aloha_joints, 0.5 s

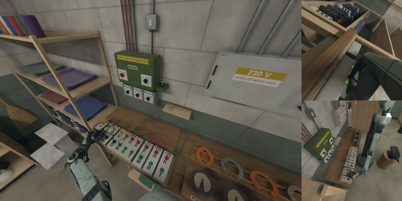R joints 9 30 49 -89 -58 14, 696 -339 75, -26 -95 -15, 96 -26 1, 0, tips 22 41 129, 25 67 131, 8 54 76, -14 51 67. Torso joints 646. Base. Head -62 38. Camera 70 -76 839, 37 -70 -62, -88 -47 0
[0.161, 0.522, 0.863, -1.554, -1.014, 0.250, 0.00, 0.022, 0.041, 0.129, 0.025, 0.067, 0.131, 0.008, 0.054, 0.076, -0.014, 0.051, 0.067, 0.646, 0.000, 0.000, 0.000, -1.083, 0.664]

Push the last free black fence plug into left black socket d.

[0.163, 0.503, 0.948, -1.482, -1.012, 0.160, 0.06, 0.022, 0.036, 0.129, 0.023, 0.072, 0.131, 0.008, 0.053, 0.077, -0.014, 0.051, 0.068, 0.646, 0.000, 0.000, 0.000, -1.082, 0.664]
